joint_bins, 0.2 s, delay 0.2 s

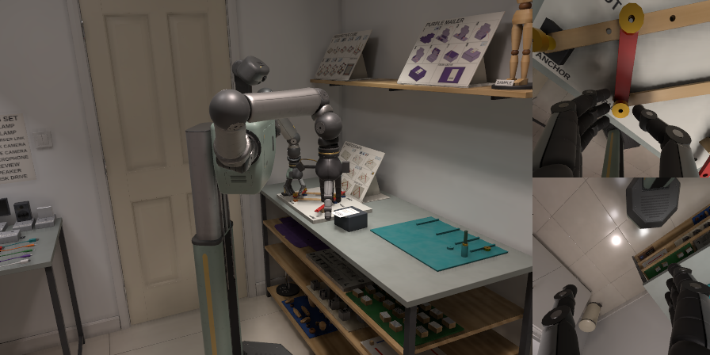R joints 163 60 -142 130 -84 33 55, 378 -346 374, 0 -1 -100, 0 100 -1, 126, tips 0 -75 145, 23 74 147, 0 74 147, -23 74 147. L joints 30 115 -93 96 -28 16 -119, 122 705 71, 0 0 -100, 94 -33 1, 32, tips 0 25 145, 23 -24 146, 0 -24 147, -23 -24 147. Torso joints 792. Base. Camera 457 -1538 800, -21 94 -27, 98 20 -5

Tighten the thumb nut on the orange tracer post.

128 128 128 128 128 128 128 255 128 128 128 128 128 128 128 128 128 128 128 128 140 128 123 126 120 126 171 39 128 126 128 128 129 128 128 130 128 128 129 128 128 128 128 128
